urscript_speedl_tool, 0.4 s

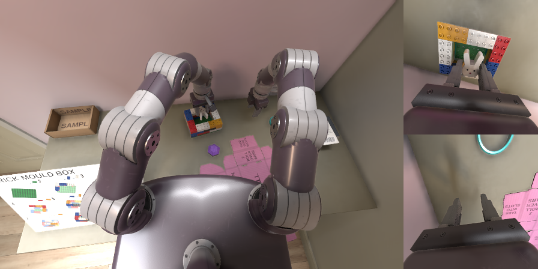R 253 775 528, 0 100 0, 29 0 -96, 46. L 0 740 500, 0 100 0, -95 0 -31, 38. Base. Head 0 63. Camera 844, 0 89 45, 100 0 0

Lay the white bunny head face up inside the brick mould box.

speedl(in_tool([0.000, 0.000, 0.000, 0.00, 0.00, 0.00]), a=5) # right
rq_move(130) # right
speedl(in_tool([0.000, -0.003, 0.010, 0.01, -0.01, 0.00]), a=5) # left
rq_move(164) # left
set_base([0.000, 0.000, 0.000])
set_head([0.00, 0.00])
